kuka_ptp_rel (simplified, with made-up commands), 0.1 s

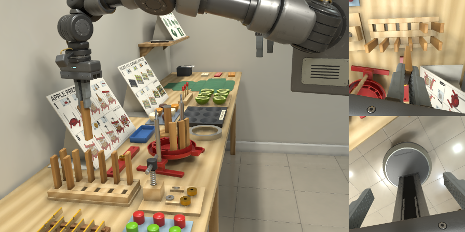R joints 129 9 -85 139 -64 33 -131, 281 -60 365, 0 0 -100, 0 -100 0, 110. L joints 113 33 -135 50 -78 35 17, 626 495 278, 0 1 -100, 100 7 0, 9. Torso joints 738. Base. Camera -88 1142 511, 51 -81 -29, -85 -53 -5

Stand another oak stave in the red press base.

R: PTP_REL {A1 0.00, A2 -0.06, A3 -0.01, A4 -0.05, A5 -0.01, A6 0.00, A7 -0.01}
L: PTP_REL {A1 1.41, A2 -1.30, A3 0.29, A4 2.13, A5 -0.17, A6 0.53, A7 -3.69}
L: GRIP(0.0)
